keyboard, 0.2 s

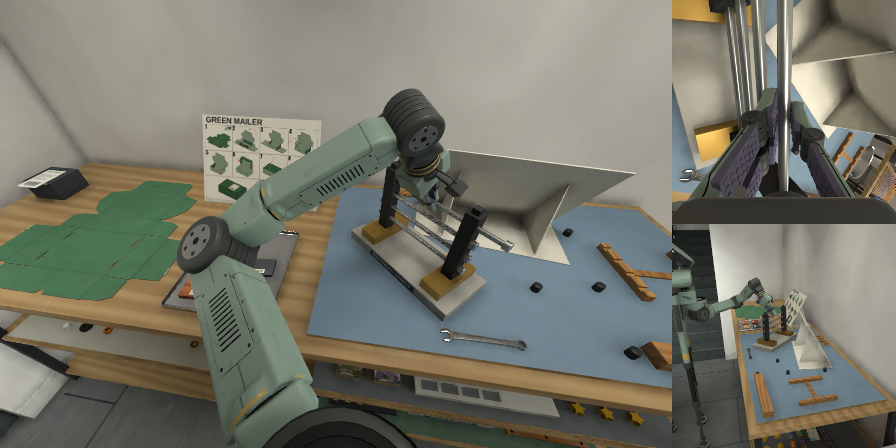R 209 332 467, 41 82 40, 68 -57 47, 10. Base. Camera 560, 0 66 75, 100 0 0

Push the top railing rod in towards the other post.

> a4 f1 w7 x10
